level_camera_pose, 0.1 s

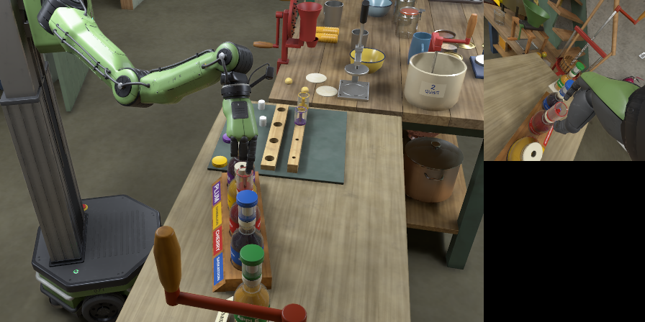R 6 689 946, -1 100 0, 13 0 -99, 34, tips 15 13 124, 15 81 125, 7 43 70, -10 41 61. Base. Camera 941, 0 59 81, 100 1 0
R502672486499600500513500401034t500500500i500500500m500500500r500500500 B500500500

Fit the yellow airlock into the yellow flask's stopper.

R505671498498600500524500403033t500501500i500498500m500501504r500500504
